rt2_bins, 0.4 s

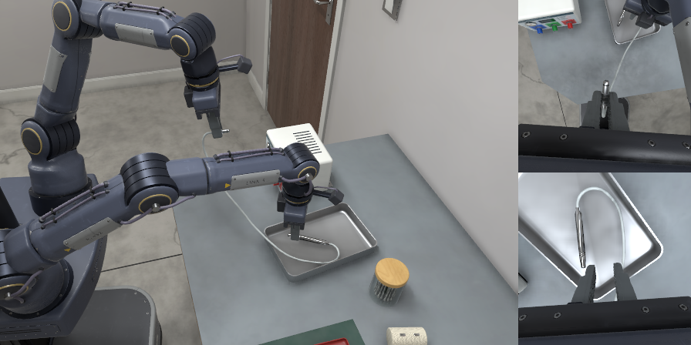R 667 -69 87, 5 1 -100, -29 -96 -3, 24. L 487 30 329, 17 -1 -99, -6 -100 0, 9. Camera 483 -773 952, 9 72 -68, 99 -10 3

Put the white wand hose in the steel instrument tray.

0 98 69 165 128 128 117 116 159 105 131 125 105 106 255
